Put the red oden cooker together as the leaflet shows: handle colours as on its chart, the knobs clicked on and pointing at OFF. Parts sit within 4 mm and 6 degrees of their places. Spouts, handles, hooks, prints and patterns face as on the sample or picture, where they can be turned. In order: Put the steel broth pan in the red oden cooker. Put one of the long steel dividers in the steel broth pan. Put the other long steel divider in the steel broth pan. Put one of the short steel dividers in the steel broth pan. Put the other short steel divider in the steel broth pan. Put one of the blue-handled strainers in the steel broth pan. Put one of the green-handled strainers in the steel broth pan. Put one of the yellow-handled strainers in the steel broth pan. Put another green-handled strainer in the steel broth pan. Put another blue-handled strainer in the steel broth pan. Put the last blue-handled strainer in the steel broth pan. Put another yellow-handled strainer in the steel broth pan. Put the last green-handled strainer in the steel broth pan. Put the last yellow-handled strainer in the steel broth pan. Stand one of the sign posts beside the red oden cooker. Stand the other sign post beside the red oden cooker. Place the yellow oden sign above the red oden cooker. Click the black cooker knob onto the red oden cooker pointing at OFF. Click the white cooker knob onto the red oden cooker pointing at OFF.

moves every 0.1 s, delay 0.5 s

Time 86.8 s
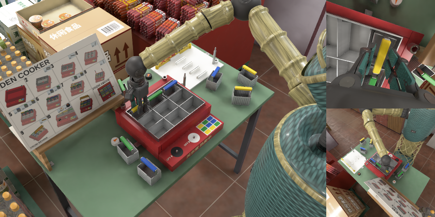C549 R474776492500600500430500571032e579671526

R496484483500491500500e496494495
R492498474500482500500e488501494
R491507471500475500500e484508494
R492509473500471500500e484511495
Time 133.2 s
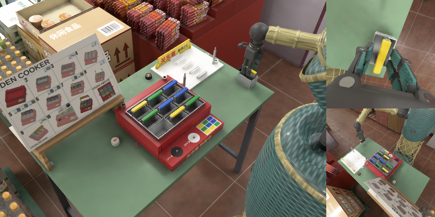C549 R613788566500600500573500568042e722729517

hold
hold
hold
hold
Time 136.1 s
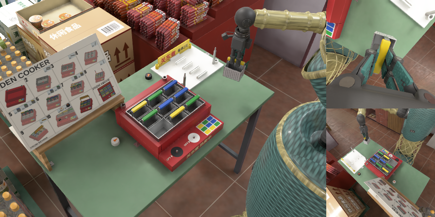C549 R584753541501600501547499588016e704705531

R454491460499477501500e444470506
R451490457500477501500e440471503
R451490456500477501500e440473500
R452489456499476501500e439474496
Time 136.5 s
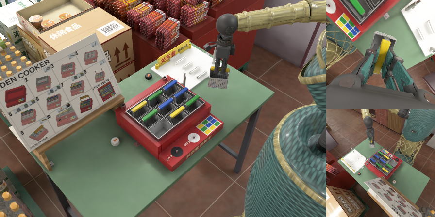C549 R563748522501600501514499599016e684686537

R453490458499476501500e438479494
R452491459499477501500e438483492
R452491458500478500500e438485489
R452491457500479501500e440488487
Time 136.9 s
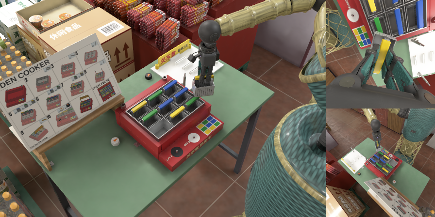C549 R543745505501600501479499598016e659671540

R454497457499484501500e441491485
R457506462499490501500e444495484
R467523471500495501500e454505489
R478536480500498501500e464513494
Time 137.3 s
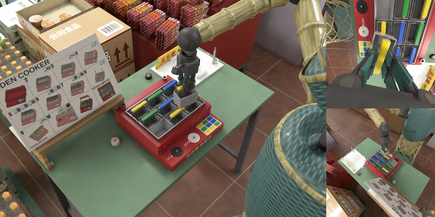C549 R522741487501600501447500585016e632661537

R489537490e478514499
R497528497e489512501
R500515500
hold
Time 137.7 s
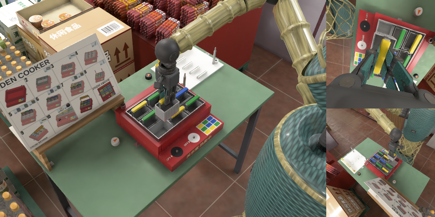C549 R503741470501600501430500572016e606657531

R500500499
hold
R500500500
hold
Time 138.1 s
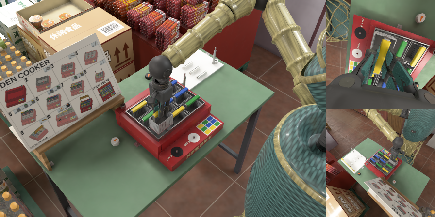C549 R499755466501600500430500571016e595662529

R500504500
R500511499
R499517499
R499521500
R500524500e493513503
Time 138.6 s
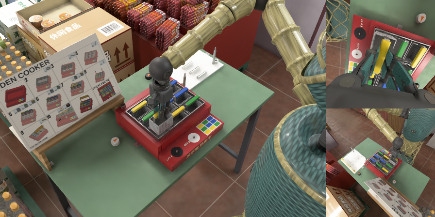C549 R499756466500600501430500571016e594663529

R500527500e493516504
R500526501e494513503
R500522501e495510502
R500516501e497507502
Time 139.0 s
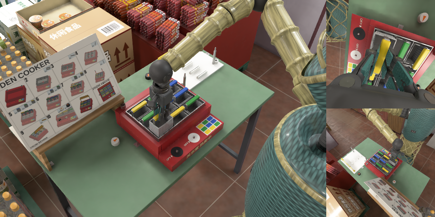C549 R499760466500600500430500571016e593664530

R500511500e497506501
R500506500
hold
hold
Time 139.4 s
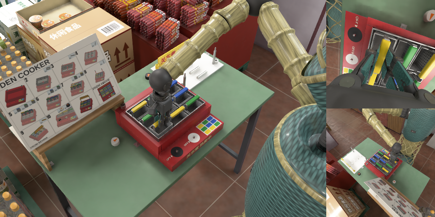C549 R499771466500600500430500571016e590670531

R500500500
hold
hold
hold
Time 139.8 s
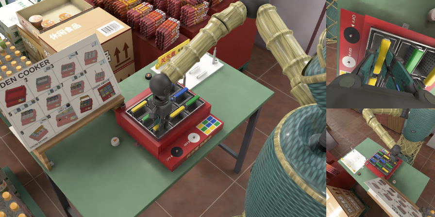C549 R499776467500600500430500571016e588672531

R500500499500500500516
hold
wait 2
R500495500
R500484500
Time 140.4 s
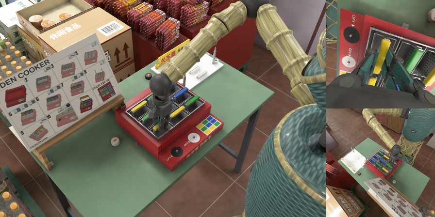C549 R499776467500600500430500571016e589672531

R501475503
R503474509e515491503
R507480520500500500503e523497508
R512490538e533502513
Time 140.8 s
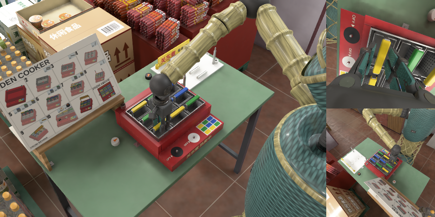C549 R499776467500600500430500571032e588672531

R516497551e540507516
R519500558e543510516
R520501559e544511515
R519501559e541511512
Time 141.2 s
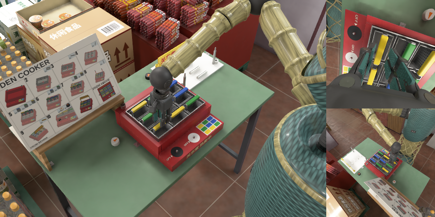C549 R499767468500600501430500571032e593668531

R519501559e538511510
R520501560e537511508
R520500560e534509506
R519500560e531510505
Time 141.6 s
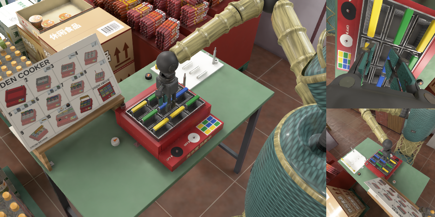C549 R506765489500600500430500571035e609671538

R518500558e527510504
R517501554e523510503
R514502544e516508502
R509508528e508507502
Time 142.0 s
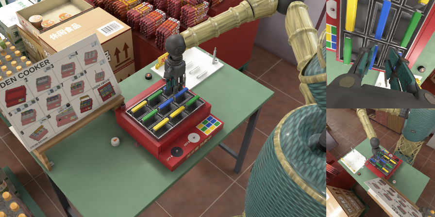C549 R515765515500600500430500571035e627676542

R504510513e502504501
R500506504e499501500
R499501500e499501500
hold
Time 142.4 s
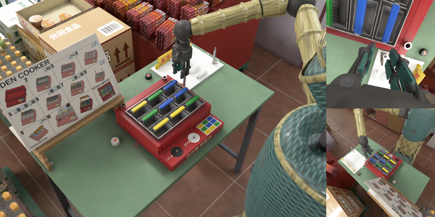C549 R523765541500600499430500571035e640681544

hold
hold
hold
R499499498
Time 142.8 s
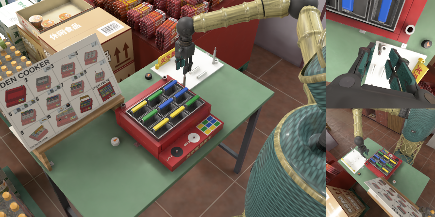C549 R526769549500600500430500571035e642683545

hold
R499499498
hold
hold
R500508500
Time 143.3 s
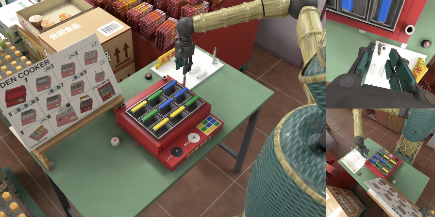C549 R526769549500600500430500571035e642683545

R500517500
R500523499
R500525499e496511503
R501526499e496512503
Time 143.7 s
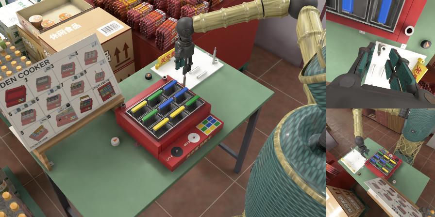C549 R525769548500600500430500571035e642683545

R500525500e496509502
R500521499e496507501
R500516499e497506501
R500508499e498504501
